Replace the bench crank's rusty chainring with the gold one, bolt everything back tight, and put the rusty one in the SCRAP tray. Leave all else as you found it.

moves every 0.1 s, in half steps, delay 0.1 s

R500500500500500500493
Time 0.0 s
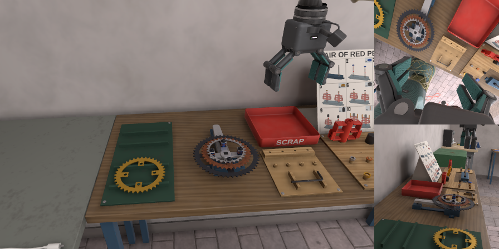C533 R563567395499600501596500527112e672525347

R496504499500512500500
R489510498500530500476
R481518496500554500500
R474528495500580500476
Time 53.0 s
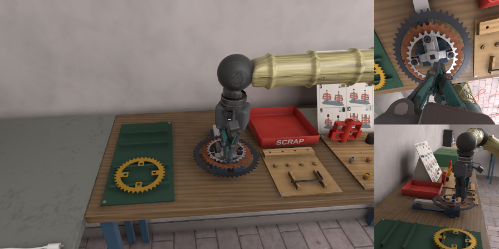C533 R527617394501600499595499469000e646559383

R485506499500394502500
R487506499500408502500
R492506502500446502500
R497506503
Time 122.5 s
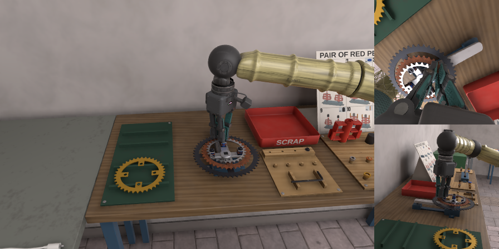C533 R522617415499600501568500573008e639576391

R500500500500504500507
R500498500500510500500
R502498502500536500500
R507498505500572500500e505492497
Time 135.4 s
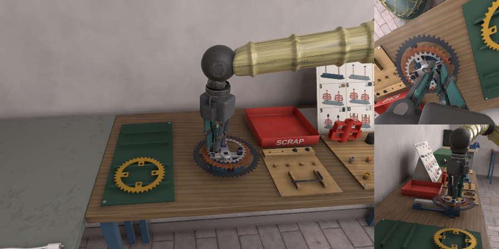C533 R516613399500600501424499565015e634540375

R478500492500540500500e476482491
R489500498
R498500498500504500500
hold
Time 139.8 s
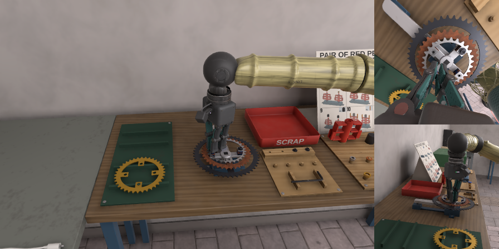C533 R518618403499600500559501420008e638568389

R488502509500398502500e486528511
R487502507500398500500e488528511
R486500503502398502500e484524510
R486500501502398502500e488524509
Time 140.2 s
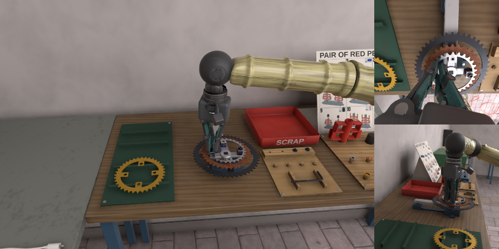C533 R516618404499600500599501483008e635575391

R485500499502394502500e488524509
R487500497500394502500e487520507
R489500494500394502500e489522506
R491500494500406502500e491520506
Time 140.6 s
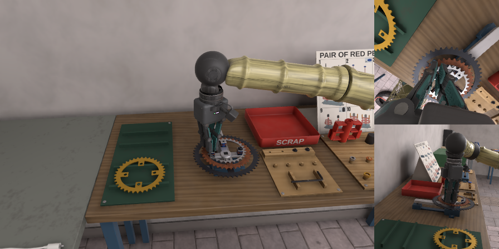C533 R513618403499600500581501559008e632579393

R495500495500446500500e493510504
hold
hold
R500500502502506500510
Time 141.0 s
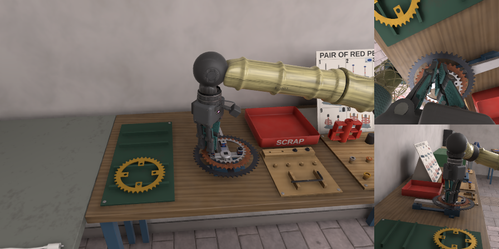C533 R512618402499600500557501582008e631582394

R500500502502518500507
R503498505500552500500
R508496507500586500500e511486496
R511496506500602502500
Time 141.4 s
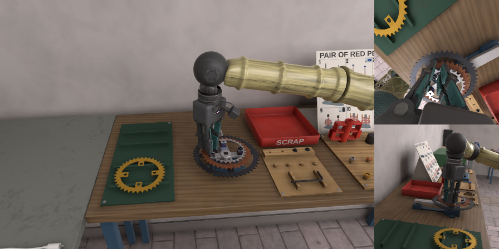C533 R513618404499600501577500563015e631580393

R511500504500604500500
R513500501500604500500
R512500499500604500500e514478491
R512500498498604500500e515484493
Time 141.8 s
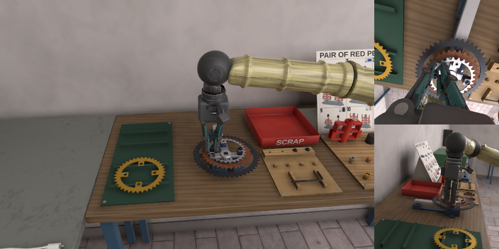C533 R515618404499600501599501490015e634575392

R511500496498602500500e514480491
R510500492500602500500e514478491
R508498488500602500500
R506498489500600500500
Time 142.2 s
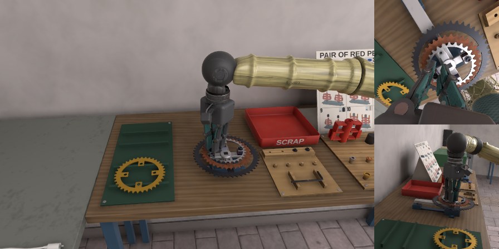C533 R518618403499600501564501423015e637571390

R504500489500600500500
R503500487500600500500e506474489
R501500487500600500500e504474489
R498500488500602500500e499470488
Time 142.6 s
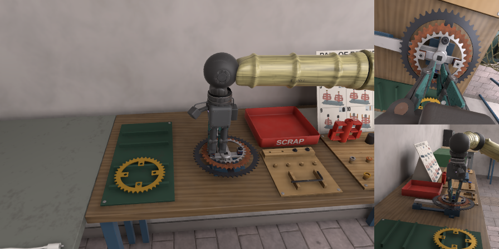C533 R518618400499600501494501400015e638564387

R493500487500604500500e495466487
R491500488500604500500e493466487
R490500490500602500500
R488500492500604500500
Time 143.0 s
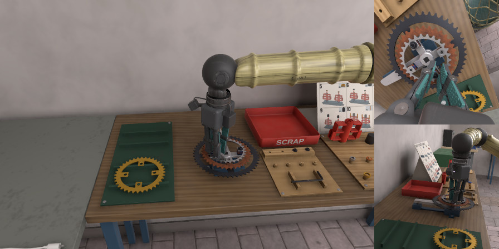C533 R517618398499600501425500434015e637557384

R487498495500604502500
R487498497500604502500
R487498499500604500500e482464483
R486498501500606500500e480466484
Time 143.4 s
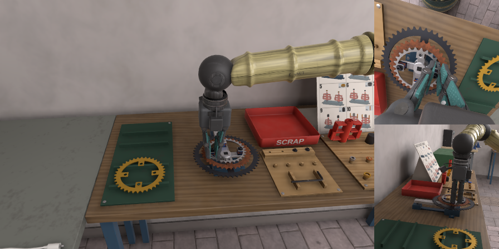C533 R514618397499600501400499506015e634548381

R487500505500606500500
R487500507500608500500
R490500508500608500500
R493500508500580502500
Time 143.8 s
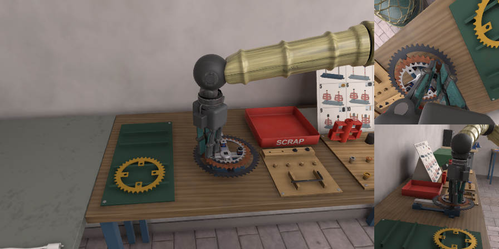C533 R512618398499600501436499577015e629540376

R497500503500536502485
R500502500500506500500
R500502500500492500500
R502502498500464500500
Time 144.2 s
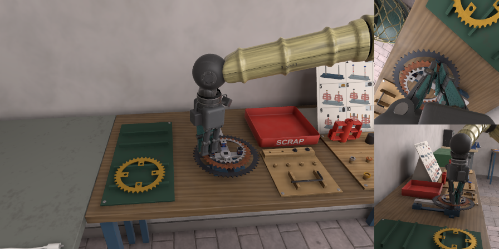C533 R511618399499600501457499590009e627535373

R505502493500424500500e519536523
R509502492500398500500
R511502494500388500500
R514502497500388500500
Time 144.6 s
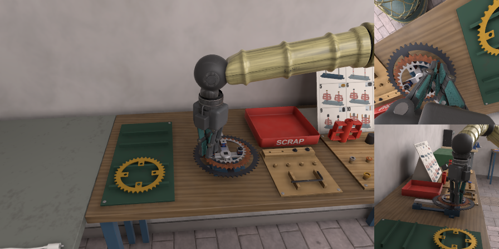C533 R513618397499600501415499552008e630541377

R512502499500392500500e525550523
R513502503500394500500
R511502506500392500500
R512502508500392500500
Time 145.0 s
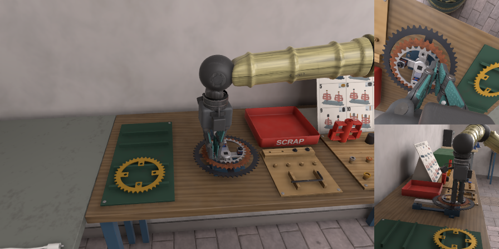C533 R516618397499600501403499475008e635550381

R510502508500394500500
R508502510500394500500e512544518
R507502513502396500500e508544519
R503502514502396500500
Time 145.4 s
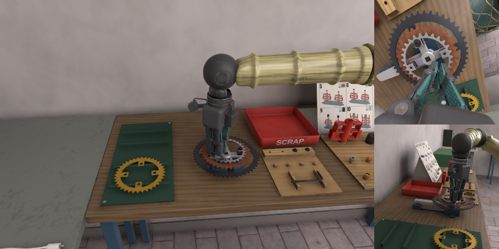C533 R518618398499600501449500414008e638558385

R501502514500398500500
R499502515500398500500
R497502515502398500500
R495502513502398500500e497536513
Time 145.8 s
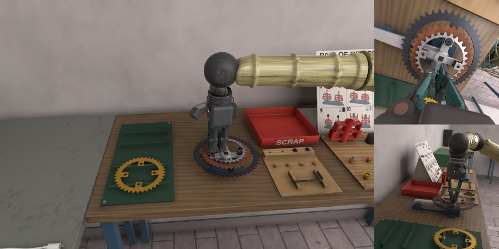C533 R518618401499600500523500403008e638565388

R492502512502398500500
R490502510502398502500
R488502509502396502500
R485502507502394500500e486528511
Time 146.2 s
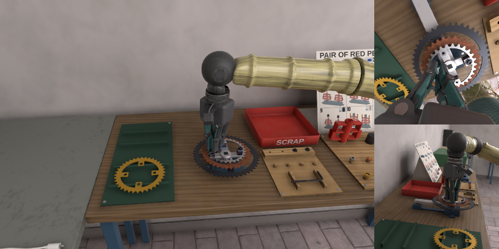C533 R517618403499600500584501445008e637572390

R485502505502394500500e484530512
R484502501500394500500e484526510
R485502499500394502500e490526508
R487502497500394502500e490526508
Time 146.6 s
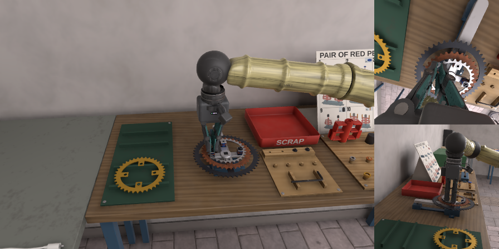C533 R514618404500600500598500521008e633577392

R489502494500394502500e491526508
R491502494500404502500e491520506
R493502495500442502500e495512503
hold
